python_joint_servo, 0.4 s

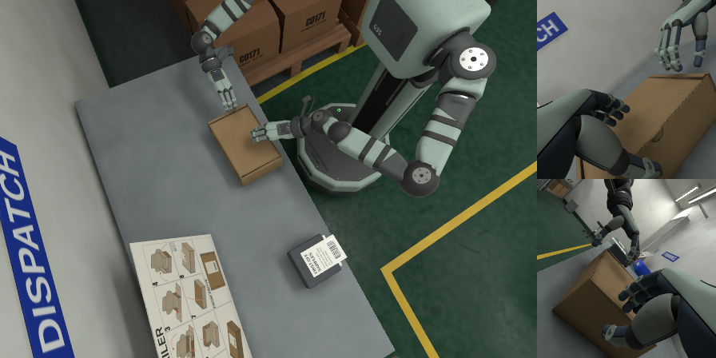R joints 85 27 32 43 -60 -54 -62, 577 -140 81, 2 47 -88, 5 88 47, 31, tips 12 15 105, 18 63 105, 3 55 105, -10 64 102. L joints 72 41 87 114 17 45 -67, 530 17 92, 25 -36 -90, -91 23 -35, 71, tips 13 3 104, 18 -81 105, 3 -81 105, -11 -80 103. Torso joints 725. Base. Camera 754 396 977, -17 -26 -95, -88 48 3
right.servo_j([1.492, 0.471, 0.553, 0.748, -1.039, -0.949, -1.087])
right.gripper.move(0.031)
right.move_thumb(0.012, 0.015, 0.105)
right.move_index(0.018, 0.063, 0.105)
right.move_middle(0.003, 0.055, 0.105)
right.move_ring(-0.010, 0.064, 0.102)
left.servo_j([1.264, 0.708, 1.519, 1.982, 0.296, 0.790, -1.170])
left.gripper.move(0.071)
left.move_thumb(0.013, 0.003, 0.104)
left.move_index(0.018, -0.081, 0.105)
left.move_middle(0.003, -0.081, 0.105)
left.move_ring(-0.011, -0.080, 0.103)
torso.move(0.725)
base.move(0.000, 0.000, 0.000)

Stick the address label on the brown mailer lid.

right.servo_j([1.554, 0.481, 0.498, 0.805, -1.052, -0.913, -1.067])
right.gripper.move(0.035)
right.move_index(0.018, 0.062, 0.105)
right.move_middle(0.004, 0.063, 0.105)
right.move_ring(-0.010, 0.063, 0.102)
left.servo_j([1.337, 0.715, 1.601, 2.035, 0.508, 0.791, -1.005])
left.move_index(0.018, -0.080, 0.105)
left.move_middle(0.003, -0.082, 0.105)
left.move_ring(-0.011, -0.081, 0.103)
